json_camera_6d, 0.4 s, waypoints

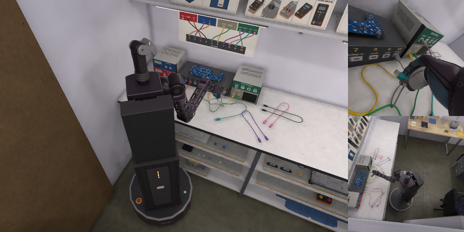R 305 -151 1764, 2 54 84, 98 -17 8, 9, tips 13 31 104, 17 53 106, 4 52 106, -11 46 103, -23 47 92. Base. Camera 2125, -3 -65 -76
{"arm": {"position": [0.305, -0.151, 1.764], "rotation": [-0.184, -0.828, 0.529, 0.983, -0.166, 0.082], "gripper": 0.009, "thumb": [0.013, 0.031, 0.104], "index": [0.017, 0.053, 0.106], "middle": [0.004, 0.052, 0.106], "ring": [-0.011, 0.046, 0.103], "little": [-0.023, 0.047, 0.092]}, "base": [0.000, 0.000, 0.000]}

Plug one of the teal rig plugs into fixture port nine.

{"arm": {"position": [0.304, -0.148, 1.773], "rotation": [0.242, -0.821, 0.517, 0.967, 0.160, -0.198], "gripper": 0.000, "thumb": [0.015, 0.053, 0.093], "index": [0.017, 0.038, 0.100], "middle": [0.004, 0.043, 0.102], "ring": [-0.010, 0.045, 0.102], "little": [-0.023, 0.048, 0.092]}, "base": [0.000, 0.000, 0.000]}
